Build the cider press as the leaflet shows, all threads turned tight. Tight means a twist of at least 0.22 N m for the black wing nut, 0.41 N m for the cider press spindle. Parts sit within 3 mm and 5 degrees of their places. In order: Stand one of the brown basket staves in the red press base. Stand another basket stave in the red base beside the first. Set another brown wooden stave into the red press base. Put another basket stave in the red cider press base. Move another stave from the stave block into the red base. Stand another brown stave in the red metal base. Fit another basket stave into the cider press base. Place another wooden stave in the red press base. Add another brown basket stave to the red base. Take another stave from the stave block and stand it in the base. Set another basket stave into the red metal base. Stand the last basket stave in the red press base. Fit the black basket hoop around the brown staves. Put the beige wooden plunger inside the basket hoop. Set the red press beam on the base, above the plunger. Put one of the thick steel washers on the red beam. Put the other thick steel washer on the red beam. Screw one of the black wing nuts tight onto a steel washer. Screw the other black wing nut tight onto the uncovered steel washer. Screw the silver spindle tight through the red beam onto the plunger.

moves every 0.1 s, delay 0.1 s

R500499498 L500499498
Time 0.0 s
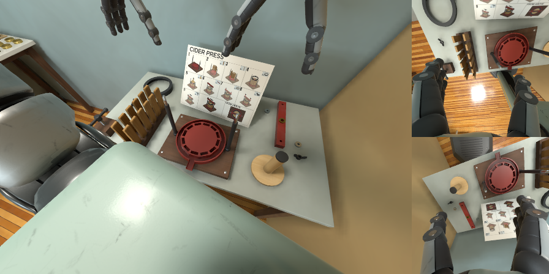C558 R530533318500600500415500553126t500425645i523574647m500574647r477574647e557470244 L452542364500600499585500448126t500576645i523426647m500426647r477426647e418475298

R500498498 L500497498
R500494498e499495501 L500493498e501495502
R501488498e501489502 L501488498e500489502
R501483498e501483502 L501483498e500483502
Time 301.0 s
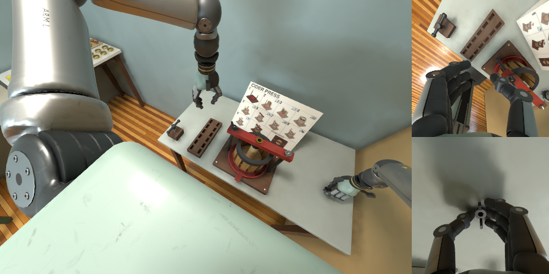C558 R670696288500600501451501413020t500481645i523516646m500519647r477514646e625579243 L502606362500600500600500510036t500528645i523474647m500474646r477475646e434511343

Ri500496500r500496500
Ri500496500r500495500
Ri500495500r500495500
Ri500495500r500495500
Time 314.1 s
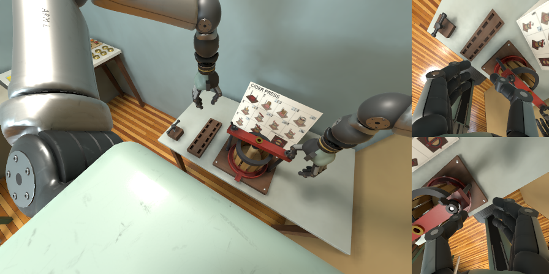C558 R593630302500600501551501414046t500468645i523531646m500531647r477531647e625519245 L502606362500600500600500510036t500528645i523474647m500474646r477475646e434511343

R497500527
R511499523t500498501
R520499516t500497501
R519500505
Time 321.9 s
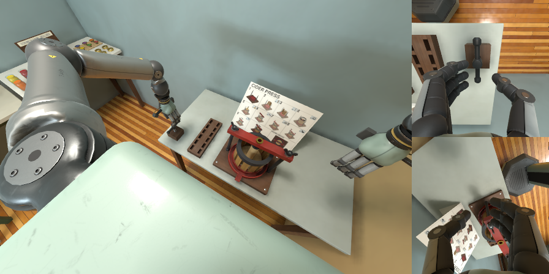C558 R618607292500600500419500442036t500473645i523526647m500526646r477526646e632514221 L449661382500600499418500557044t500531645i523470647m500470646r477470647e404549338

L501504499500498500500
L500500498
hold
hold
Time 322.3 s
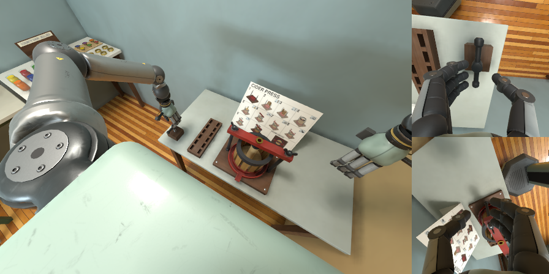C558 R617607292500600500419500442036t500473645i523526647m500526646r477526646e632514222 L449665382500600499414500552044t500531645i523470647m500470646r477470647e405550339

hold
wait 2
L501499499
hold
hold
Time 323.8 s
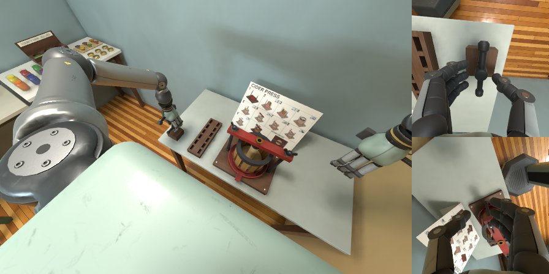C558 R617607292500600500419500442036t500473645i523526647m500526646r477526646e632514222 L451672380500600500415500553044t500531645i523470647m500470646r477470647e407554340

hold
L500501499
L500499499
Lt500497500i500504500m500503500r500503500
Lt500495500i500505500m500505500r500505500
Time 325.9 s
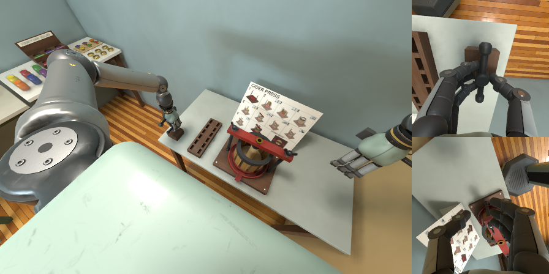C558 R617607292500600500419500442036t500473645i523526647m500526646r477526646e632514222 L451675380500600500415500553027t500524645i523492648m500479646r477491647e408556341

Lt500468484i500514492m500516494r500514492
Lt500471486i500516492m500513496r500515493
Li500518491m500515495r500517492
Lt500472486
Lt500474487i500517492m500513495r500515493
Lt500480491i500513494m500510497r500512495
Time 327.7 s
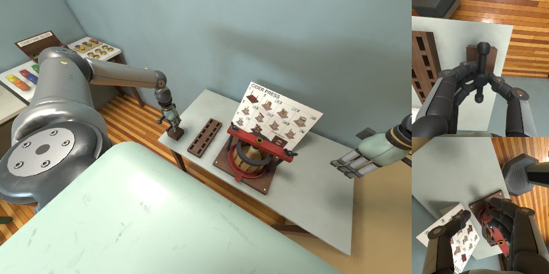C558 R617607292500600500419500442036t500473645i523526647m500526646r477526646e632514222 L451668380500600500415500553020t500520644i523491647m500482646r477491647e405553339

L516454499500509500500t500473487i500517492m500514495r500516493
L530453499500512500500t500472486i500518492m500515495r500517492e511484507
L542456499500514500500e524481515
L552461499500516500500
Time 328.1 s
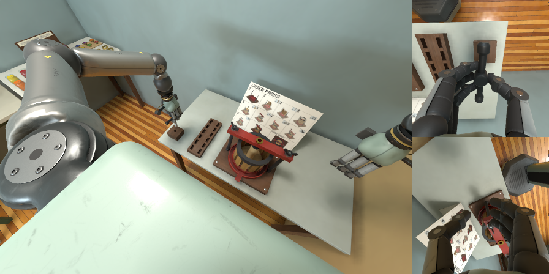C558 R617607292500600500419500442036t500473645i523526647m500526646r477526646e632514222 L458650380501600500423500563019t500520644i523491647m500483646r477491647e404548338

L556468499500516501500
L559474499500516501500e547483521
L559477499500514500500e551479518
L558479498500513500500e553483515
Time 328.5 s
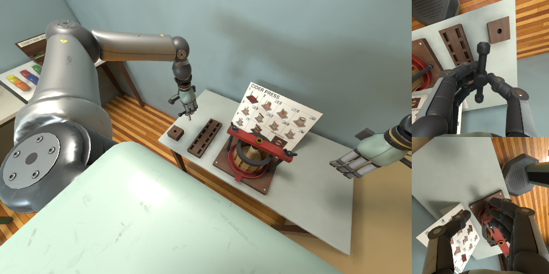C558 R617608292500600500419500442036t500473645i523526647m500526646r477526646e632514222 L478638380500600500438500578019t500520644i523491647m500483646r477491647e420541347

L560479497500513499500e556485512
L559480492500513499500e556481507
L558479487500513499500e554478502
L556479480500514500500
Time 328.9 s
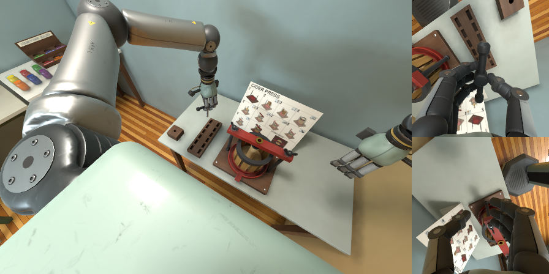C558 R617607292500600500419500442036t500473645i523526647m500526646r477526646e631513221 L507628379500600500457500590019t500520644i523491647m500483646r477491647e442532351

L553480474501514500500
L551480467501513499500e543487494
L547480462500513499500e543479489
L544480459500513500500e542481487
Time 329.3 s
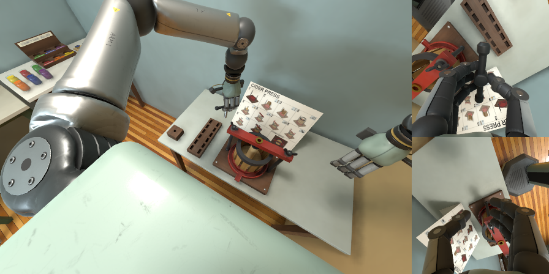C558 R617607292500600500419500442036t500473645i523526647m500526646r477526646e631513221 L530620368500600500476500597019t500520644i523491647m500483646r477491647e461525350

L542480459500513500500e540488487
L543481459500513500500e540491485
L543481459500513499500e542491482
L541483460500514499500e540491480
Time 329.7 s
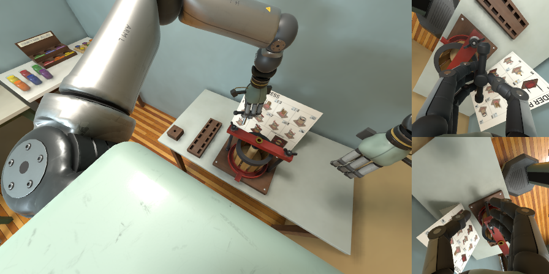C558 R617607292500600500419500442036t500473645i523526647m500526646r477526646e631513222 L550612351500600501496499600019t500520644i523491647m500483646r477491647e479518344

L539486462500514499500e540489476
L526497473500510500500e530491480
L513506485500505500500e519498488
L504506494
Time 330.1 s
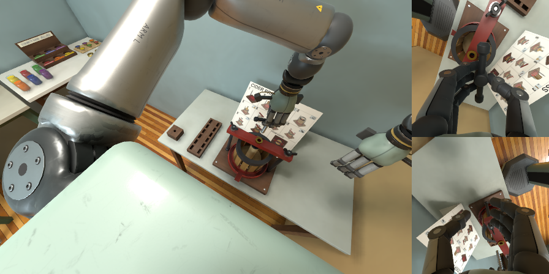C558 R617607292499600500419500442036t500473645i523526647m500526646r477526646e631514222 L566608336500600501515499599019t500520644i523491647m500483646r477491647e494513335

L500503499
hold
hold
hold
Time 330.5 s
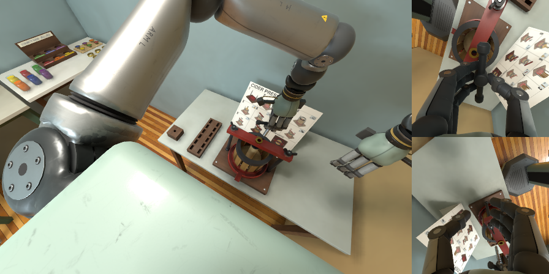C558 R617607292500600500419500442036t500473645i523526647m500526646r477526646e631513222 L568610334500600500516500599019t500520644i523491647m500483646r477491647e496514334

hold
L498498499
L497499500i500518491m500515494
L495499500
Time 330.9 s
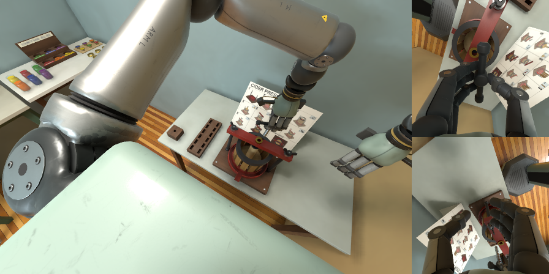C558 R617607292499600500419500442036t500473645i523526647m500526646r477526646e631514222 L568610334500600500516500599019t500520644i523491647m500483646r477491647e496514334

hold
hold
hold
hold
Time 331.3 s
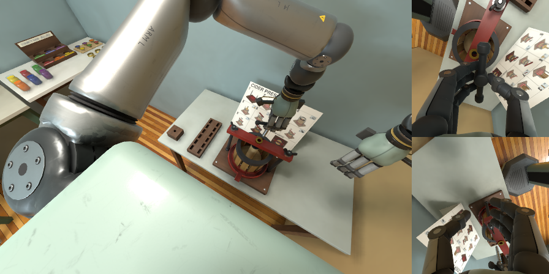C558 R617607292500600500419500442036t500473645i523526647m500526646r477526646e631513222 L567610334500600500516500599019t500520644i523491647m500483646r477491647e495514334

hold
hold
L493500495501500500500
L489502491502500500500
L488502490502500500500
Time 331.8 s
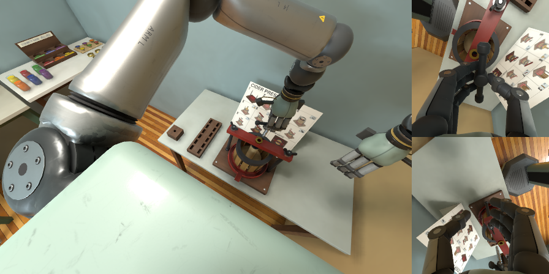C558 R617607292499600500419500442036t500473645i523526647m500526646r477526646e631514222 L566611333500600501516499599019t500520644i523491647m500483646r477491646e495513335

L489502491502500501500
L492501493
L496500496
L498499498
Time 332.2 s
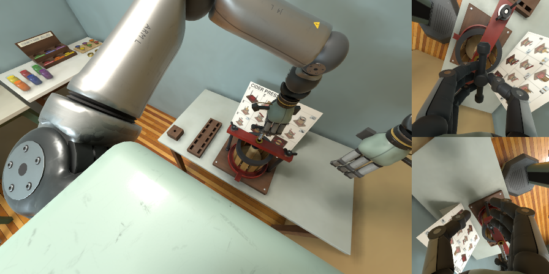C558 R617607292500600500419500441036t500473645i523526647m500526646r477526646e631514222 L562612330499600504516496599019t500520644i523491647m500483646r477491646e493513335

hold
hold
L497501499
L497503499
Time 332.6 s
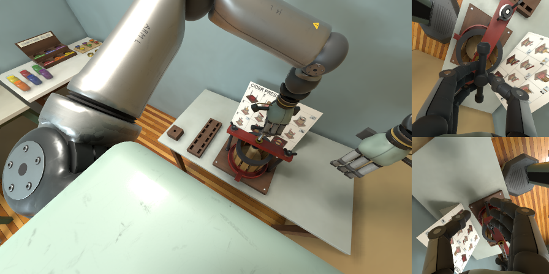C558 R617607292499600500419500442036t500473645i523526647m500526646r477526646e631514222 L562612330499600504516497599019t500520644i523491647m500483646r477491646e493513336

L498504499
L499504500501500499500
hold
L498500499
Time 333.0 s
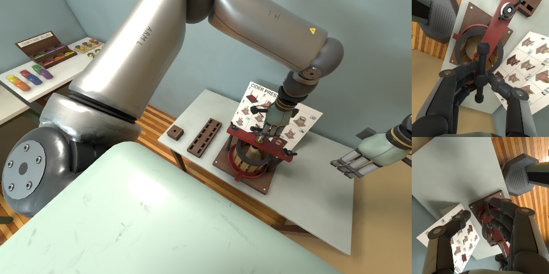C558 R617607292499600500419500442036t500473645i523526647m500526646r477526646e631514222 L562615329500600504516496599019t500520644i523491647m500483646r477491646e493515336

L498498499500500500500
hold
L498498500
hold
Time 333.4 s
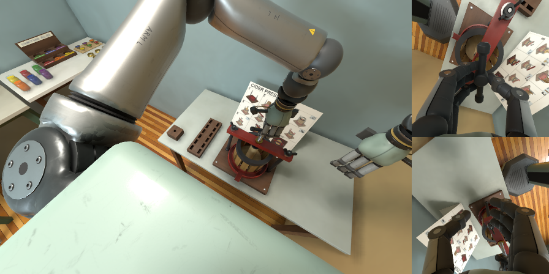C558 R617607292500600500419500442036t500473645i523526647m500526646r477526646e631514222 L562615329499600504516496599019t500520644i523491647m500483646r477491646e493515336

L498499500
L498501499
L498503499
L498504500
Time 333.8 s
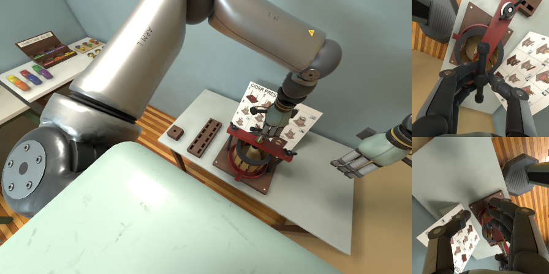C558 R617607292500600500419500442036t500473645i523526647m500526646r477526646e631514222 L562616329500600504516496599019t500520644i523491647m500483646r477491646e493515336

L498503500500505500500
L498500499500516500500
L498499499500529500500
L497498499500542500500e499489495
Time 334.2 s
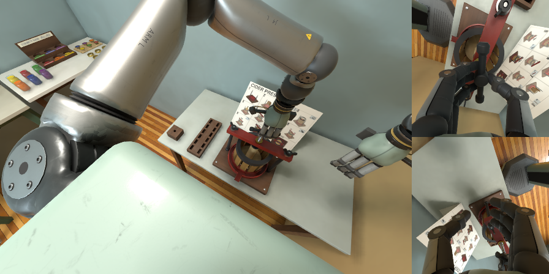C558 R617607292499600500419500442036t500473645i523526647m500526646r477526646e631514222 L562617329500600504532496595019t500520644i523491647m500483645r477492646e493516336

L497497499500550500500
L498498500500553500500
L498498500500553500500
L498497500500554499500e501487492
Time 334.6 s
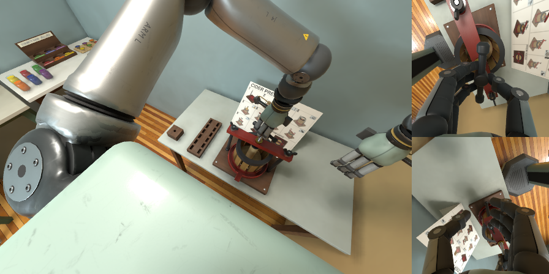C558 R617607292499600500419500442036t500473645i523526647m500526646r477526646e631513222 L562617330502600502587497549019t500520644i523491647m500483645r477492646e493511335

L499497500500554499500
L499497500500553499500
L500497500500554500500e504495494
L500497500500554500500
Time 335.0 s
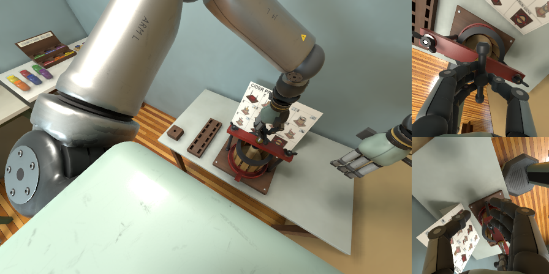C558 R617607292500600500419500441036t500473645i523526647m500526646r477526646e631513222 L562618330503600499596497471019t500520644i523491647m500483645r477492646e493506331

L500497500500548499500t500473487i500519490m500516494r500515493e502502500
L500497500500538499500
L500496500500525499500
L500495499500511499500
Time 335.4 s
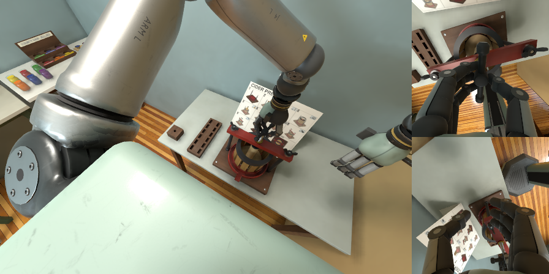C558 R617607292500600500419500442036t500473645i523526647m500526646r477526646e631513221 L562618330501600497559497419019t500520644i523491647m500483645r477492646e494505330

L500493499
hold
hold
hold
L499497499501500500500t500484494i500511495m500509497r500509496
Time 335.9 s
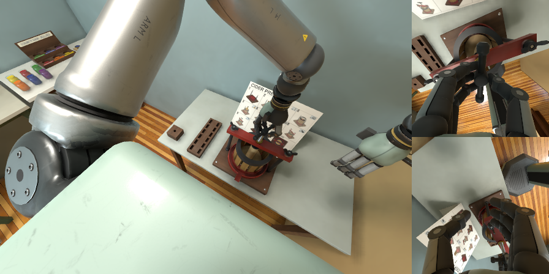C558 R617607292499600500419500442036t500473645i523526647m500526646r477526646e631513221 L562618330501600496555496416019t500520644i523491647m500483645r477492647e494504329

L498499500t500498500i500501500m500501500r500501500
L498499500501500500500t500501500i500499500m500499500r500499500
L497499500502500501500
L497499500503500502500t500500499i500500499m500499499r500499499
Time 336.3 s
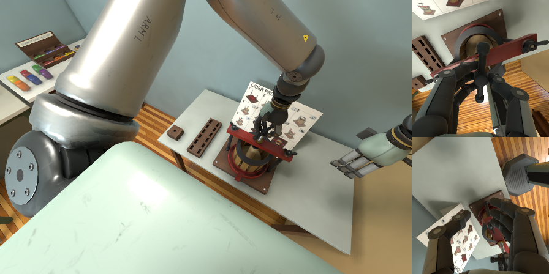C558 R617607292500600500419500442036t500473645i523526647m500526646r477526646e631514222 L562618330501600498555498416022t500522645i523489648m500482646r477490647e494504329

L498499499503500502500t500500499i500499500m500499500
L498499499503500501500t500503499i500496499m500496500r500496499
L497499500503500501500t500509500i500488499m500491501r500489500
L497499499503500501500t500514500i500483499m500488501r500483500
